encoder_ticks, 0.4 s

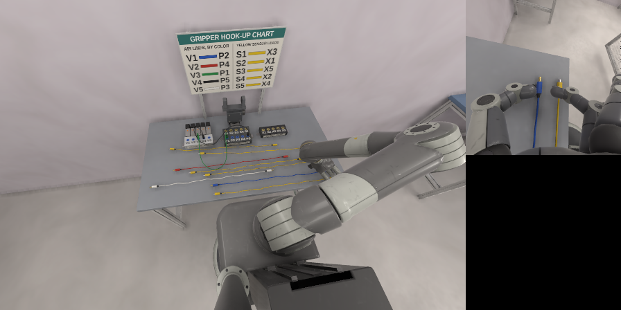R joints 78 66 38 121 74 -81 72, 352 -461 899, -5 -69 -72, -99 -7 14, 24, tips 0 -25 158, 30 125 157, 0 23 160, -30 125 157. Torso joints 910. Base. Camera 7 146 1763, 51 -8 -86, -15 -99 0
2936,2798,2479,3422,2894,1130,2868,24,0,-25,158,30,125,157,0,23,160,-30,125,157,910,0,0,2048

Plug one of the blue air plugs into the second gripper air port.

2922,2846,2463,3388,2880,1117,2887,24,0,-25,158,30,125,157,0,23,160,-30,125,157,909,0,0,2048
